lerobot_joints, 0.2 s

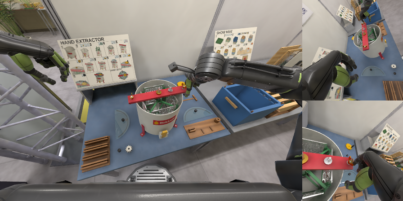R joints 97 49 -88 124 60 -93 89, 463 -182 1040, 1 -1 -100, 96 -27 1, 34, tips 15 14 124, 14 83 125, 6 43 74, -10 41 66, -22 39 60. L joints 111 80 -72 113 117 -87 -8, 359 298 1194, 0 0 -100, -64 77 1, 15, tips 15 -32 124, 23 -62 125, 6 -62 125, -10 -40 66, -22 -39 60. Torso joints 431. Base. Camera 100 0 1396, 64 0 -77, 0 -100 0
{"right_j1.pos": 96.7, "right_j2.pos": 48.9, "right_j3.pos": -88.3, "right_j4.pos": 124.0, "right_j5.pos": 59.9, "right_j6.pos": -93.3, "right_j7.pos": 88.6, "right_grip.pos": 36, "right_thumb_x.pos": 14.7, "right_thumb_y.pos": 14.1, "right_thumb_z.pos": 124.3, "right_index_x.pos": 14.0, "right_index_y.pos": 83.4, "right_index_z.pos": 125.5, "right_middle_x.pos": 6.3, "right_middle_y.pos": 43.2, "right_middle_z.pos": 74.3, "right_ring_x.pos": -9.9, "right_ring_y.pos": 40.6, "right_ring_z.pos": 66.3, "right_little_x.pos": -21.6, "right_little_y.pos": 39.2, "right_little_z.pos": 59.6, "left_j1.pos": 111.1, "left_j2.pos": 80.0, "left_j3.pos": -71.7, "left_j4.pos": 113.2, "left_j5.pos": 117.3, "left_j6.pos": -87.3, "left_j7.pos": -8.1, "left_grip.pos": 15, "left_thumb_x.pos": 15.4, "left_thumb_y.pos": -32.2, "left_thumb_z.pos": 123.9, "left_index_x.pos": 23.1, "left_index_y.pos": -61.6, "left_index_z.pos": 125.2, "left_middle_x.pos": 6.2, "left_middle_y.pos": -61.8, "left_middle_z.pos": 125.2, "left_ring_x.pos": -9.8, "left_ring_y.pos": -40.3, "left_ring_z.pos": 65.9, "left_little_x.pos": -21.7, "left_little_y.pos": -38.6, "left_little_z.pos": 59.9, "t1.pos": 431.5, "forward.pos": 0.0, "left.pos": 0.0, "turn_left.pos": 0.0}

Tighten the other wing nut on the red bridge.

{"right_j1.pos": 96.7, "right_j2.pos": 47.0, "right_j3.pos": -88.1, "right_j4.pos": 124.1, "right_j5.pos": 60.2, "right_j6.pos": -94.4, "right_j7.pos": 90.1, "right_grip.pos": 32, "right_thumb_x.pos": 14.7, "right_thumb_y.pos": 14.1, "right_thumb_z.pos": 124.3, "right_index_x.pos": 14.9, "right_index_y.pos": 75.8, "right_index_z.pos": 125.0, "right_middle_x.pos": 6.3, "right_middle_y.pos": 43.2, "right_middle_z.pos": 73.7, "right_ring_x.pos": -9.9, "right_ring_y.pos": 40.6, "right_ring_z.pos": 66.4, "right_little_x.pos": -21.2, "right_little_y.pos": 39.2, "right_little_z.pos": 58.9, "left_j1.pos": 111.1, "left_j2.pos": 80.0, "left_j3.pos": -71.7, "left_j4.pos": 113.2, "left_j5.pos": 117.3, "left_j6.pos": -87.3, "left_j7.pos": -8.2, "left_grip.pos": 16, "left_thumb_x.pos": 15.3, "left_thumb_y.pos": -31.7, "left_thumb_z.pos": 123.8, "left_index_x.pos": 23.1, "left_index_y.pos": -61.7, "left_index_z.pos": 125.2, "left_middle_x.pos": 6.2, "left_middle_y.pos": -62.6, "left_middle_z.pos": 125.3, "left_ring_x.pos": -9.8, "left_ring_y.pos": -40.3, "left_ring_z.pos": 65.7, "left_little_x.pos": -21.4, "left_little_y.pos": -38.5, "left_little_z.pos": 59.2, "t1.pos": 431.5, "forward.pos": -0.1, "left.pos": -0.1, "turn_left.pos": 0.0}
